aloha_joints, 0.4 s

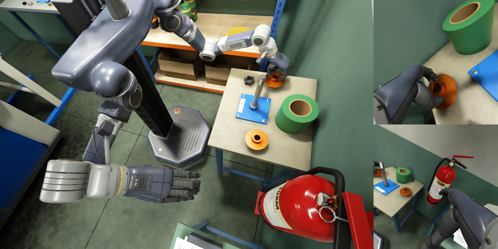R joints 92 79 -35 98 105 -104 7, 345 -401 364, 3 30 -95, 99 14 8, 96, tips 15 -26 115, 21 120 114, 4 121 115, -13 124 110, -28 117 92. L joints 34 35 -36 89 20 -80 4, 575 248 61, -1 0 -100, -100 5 1, 36, tips 15 -22 124, 23 -73 125, 6 -73 125, -10 -40 61, -21 -40 55. Torso joints 471. Base. Camera 497 -450 835, -30 36 -88, 92 35 -17
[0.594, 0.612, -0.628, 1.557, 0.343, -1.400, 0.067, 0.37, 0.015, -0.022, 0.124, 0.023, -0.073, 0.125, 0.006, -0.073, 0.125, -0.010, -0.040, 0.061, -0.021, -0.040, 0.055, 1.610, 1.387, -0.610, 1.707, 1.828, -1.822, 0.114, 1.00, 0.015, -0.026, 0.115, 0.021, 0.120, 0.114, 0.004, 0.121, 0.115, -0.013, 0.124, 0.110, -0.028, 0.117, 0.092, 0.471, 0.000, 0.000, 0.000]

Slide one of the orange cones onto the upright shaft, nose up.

[0.594, 0.702, -0.509, 1.593, 0.573, -1.642, 0.128, 0.22, 0.018, -0.054, 0.113, 0.022, -0.056, 0.120, 0.006, -0.057, 0.120, -0.010, -0.041, 0.057, -0.021, -0.041, 0.053, 1.564, 1.293, -0.604, 1.768, 1.926, -1.769, 0.208, 1.00, 0.015, -0.029, 0.112, 0.021, 0.123, 0.112, 0.004, 0.123, 0.114, -0.013, 0.124, 0.110, -0.029, 0.119, 0.089, 0.472, 0.000, 0.000, -0.001]
